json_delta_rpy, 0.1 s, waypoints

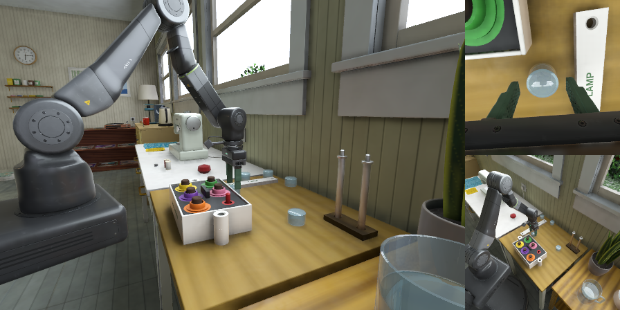R 551 -69 46, 0 0 -100, 35 94 0, 65. Base. Camera 13 -668 298, 65 73 -19, 74 -67 -1

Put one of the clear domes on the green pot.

{"arm": {"position": {"x": 0.0, "y": -0.1, "z": -21.1}}, "base": {"forward": -0.1, "left": 0.2, "turn_left": 0.0}}
